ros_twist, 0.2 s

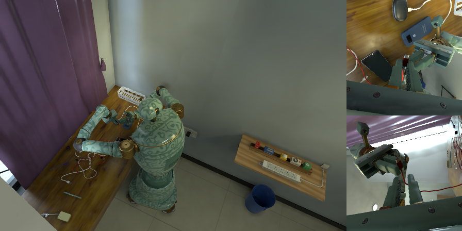R 413 47 411, -3 93 36, 0 36 -93, 16. L 432 78 433, -12 -43 -89, -17 -88 45, 10. Base. Camera -570 743 2120, 35 -50 -80, -71 -69 12

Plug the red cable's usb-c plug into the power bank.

right_twist: {linear: {x: 0.002, y: -0.001, z: 0.000}, angular: {x: 0.01, y: 0.00, z: -0.01}}
right_gripper: {position: 0.016}
left_twist: {linear: {x: 0.000, y: 0.000, z: 0.000}, angular: {x: 0.00, y: 0.00, z: 0.00}}
left_gripper: {position: 0.005}
cmd_vel: {linear: {x: 0.000, y: 0.000}, angular: {z: 0.00}}
